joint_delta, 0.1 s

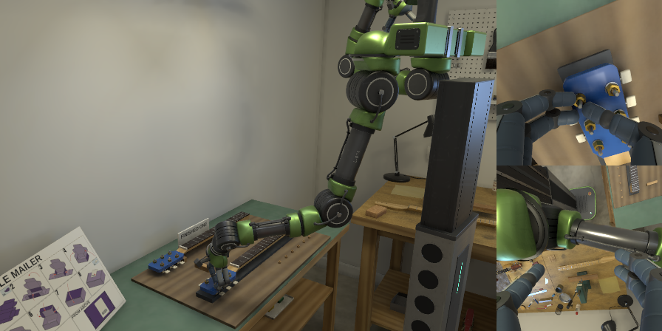R joints 14 93 114 9 104 -9, 222 -273 1747, -17 4 -98, 99 0 -17, 90, tips 0 -54 146, 12 53 147, -12 53 147. L joints 50 9 75 41 -69 104, 433 527 912, 3 -1 -100, 96 -27 4, 4, tips 0 12 130, 12 -12 131, -12 -6 131. Torso joints 836. Base. Camera -456 1314 1672, 66 -70 -27, -72 -69 1

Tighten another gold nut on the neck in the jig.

R500500500500500500501t500500500i500500500m500500500 L500500499500500499496t500495497i500504498m500500498 B500500500
